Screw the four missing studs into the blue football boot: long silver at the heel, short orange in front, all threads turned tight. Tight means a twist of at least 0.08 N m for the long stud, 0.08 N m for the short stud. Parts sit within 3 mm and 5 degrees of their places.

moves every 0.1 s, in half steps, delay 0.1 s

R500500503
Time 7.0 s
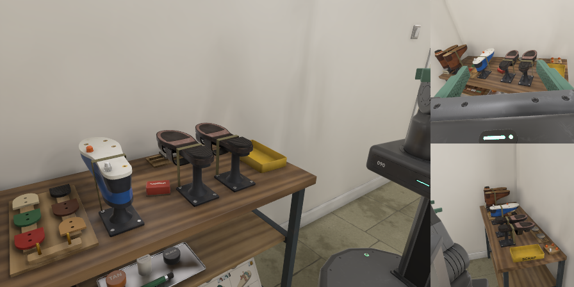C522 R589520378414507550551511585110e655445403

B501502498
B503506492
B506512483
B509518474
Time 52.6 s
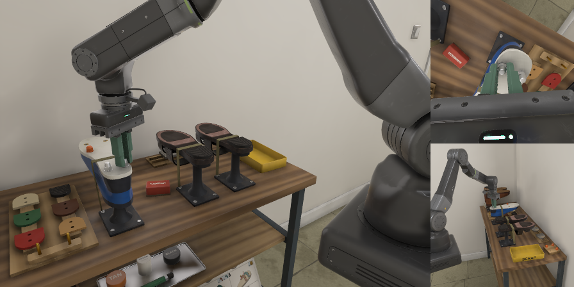C522 R449575398500600500439500421014e520463373

R501498499500604500500
R501498499500606500500
R501498499500606503500
R501498499500606503500
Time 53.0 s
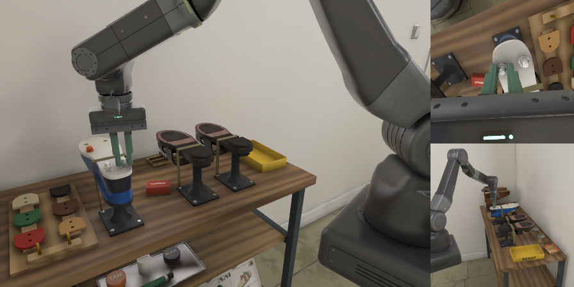C522 R449575398500600500401500488014e521463373

R501498499500606500500
R501498499500604500500
R501498499499602501500
R501498499500588503500
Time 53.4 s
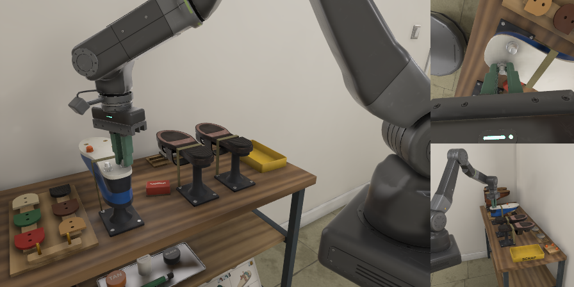C522 R449575398500600500422500562014e521463373

R501498499501572501500
R501498499500556500500
R501498499500544500500
R503498500499526501500
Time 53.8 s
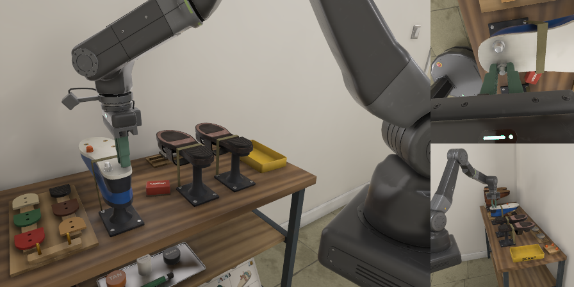C522 R449575398500600500456500590015e520463373

hold
R503498500500502500500
hold
R503498500500502500510
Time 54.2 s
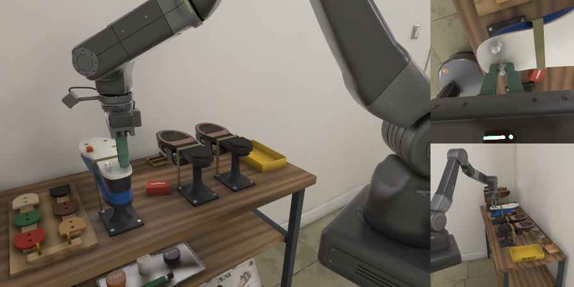C522 R449575398500600500459500591015e521463373

R503498500500502500509
hold
R503498500500500500500
hold
hold
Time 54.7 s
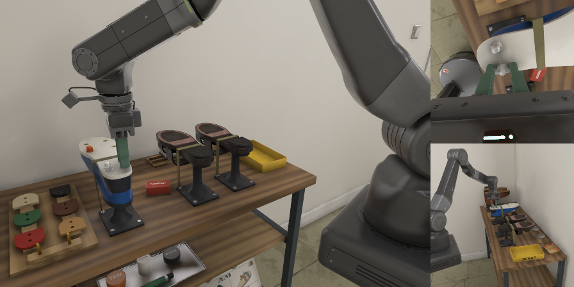C522 R449575398500600500460500591024e521463373

R503496500
R503484500
R504466502
R509446510500498500500
R519434526500496500500
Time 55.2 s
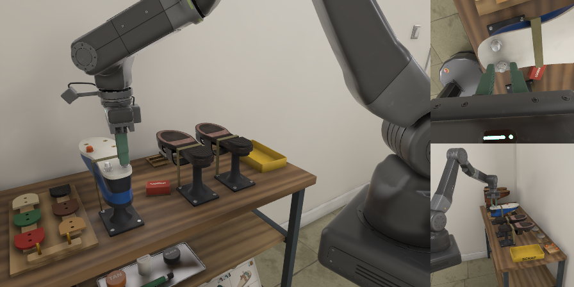C522 R449570399500600500459500591024e524460373

R533452557500492500500
R547480584500488500500
R555496596500482500500
R557496597500478500500
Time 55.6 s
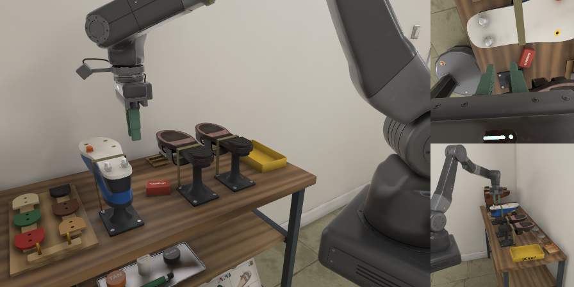C522 R457562413500600500453500588024e530456380

R557496597500476500500
R557498597500474500500
R557500597501474499500
R557500597503474500500
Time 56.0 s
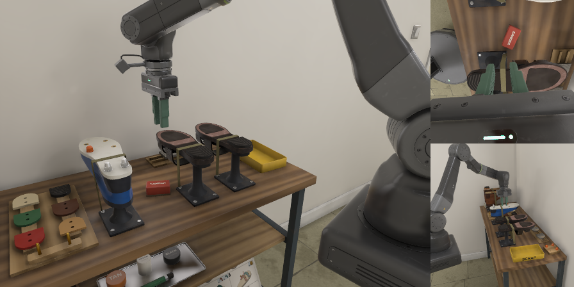C522 R469562434500600499437500578024e535455390

R555498596501474501500
R555498596500474500500
R555500596501472499500
R555498596501472499500
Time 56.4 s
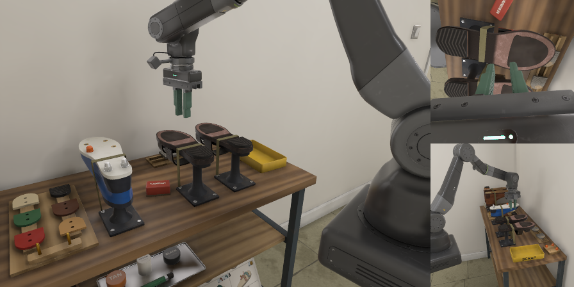C522 R481562456500600500423500563024e538457401

R555498596500474500500
R555500596500474500500
R555498596500472500500
R555498596501472499500
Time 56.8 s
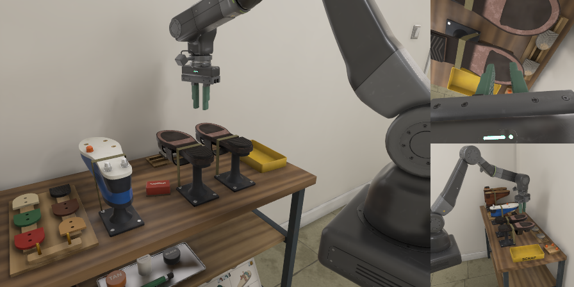C522 R492562477500600499411500546024e542461413

R555498596503474500500
R554500594501474501500
R555498596500474500500
R555498596501474499500
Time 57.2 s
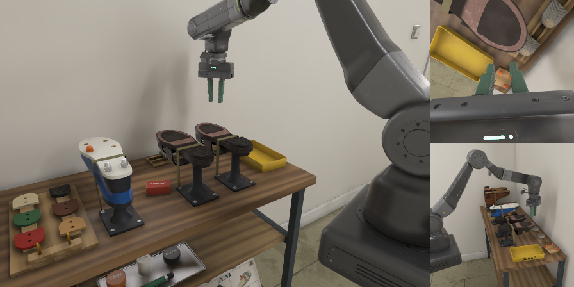C522 R504562499499600499404500527024e545467425

R554498594501474499500
R553500593500472500500
R550510593500472500500
R544526587501474501500
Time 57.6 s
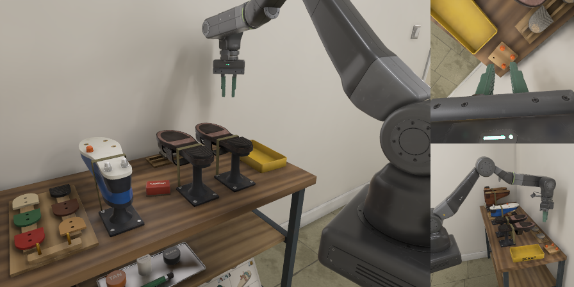C522 R516562520500600499400500506024e548479439

R523558563503478500500
R500588538501480499500
R486600523501484499500
R487598518501490501500
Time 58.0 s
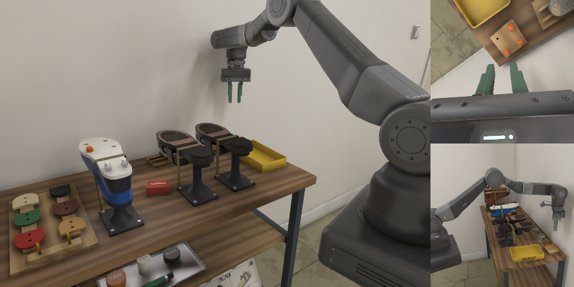C522 R520577533500600499401500489024e546494449

R488584514501494501500
R491566511
R493546507501498499500
R496528504
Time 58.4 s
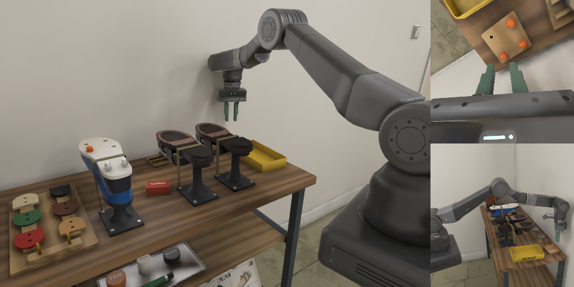C522 R517594537500600499401500485024e544506454

R497512500
hold
hold
R500506497
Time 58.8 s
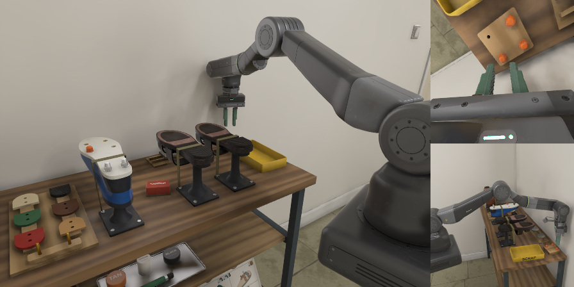C522 R517597537500600500401500485024e543507454

R500518497500502500500
R500530497500504500500
R500534497501504501500
R502534496
